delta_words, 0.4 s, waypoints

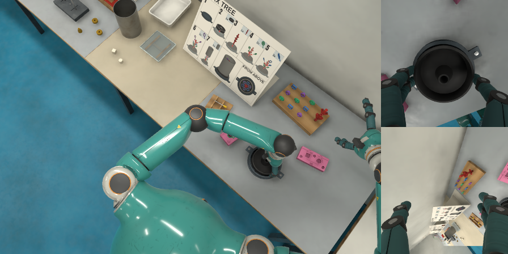R 497 900 318, 3 61 80, -24 78 -58, 126, tips 0 -75 146, 12 74 147, -12 74 147. L 292 1196 265, 0 100 1, 24 1 -97, 104, tips 0 60 146, 12 -61 147, -12 -61 148. Base. Camera 1236, -1 95 32, 100 1 0

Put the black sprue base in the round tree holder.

R right 0t500500500 L down 11 close 15t500492501i500506501m500506501
